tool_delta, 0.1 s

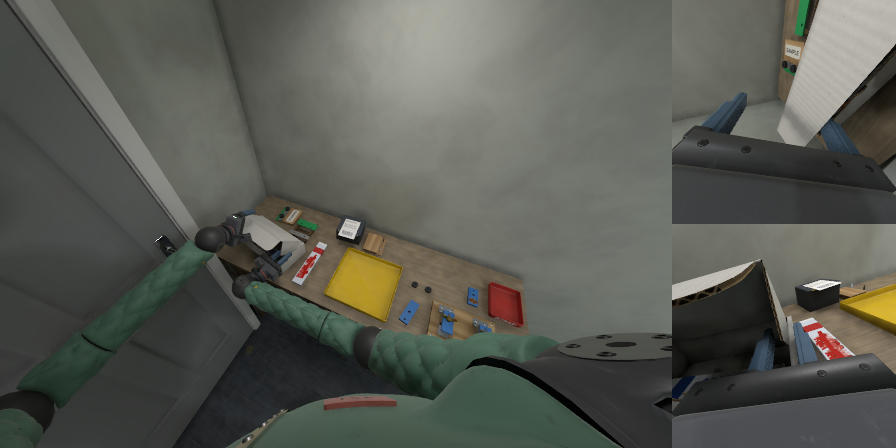R -207 774 567, 61 5 79, 79 0 -61, 27. L -351 667 634, 24 50 83, -33 85 -42, 98. Base. Head -13 46. Camera 865, 0 72 69, 100 -1 0

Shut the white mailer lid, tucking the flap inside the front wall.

R500500500500500500473 L500500500 B500500500
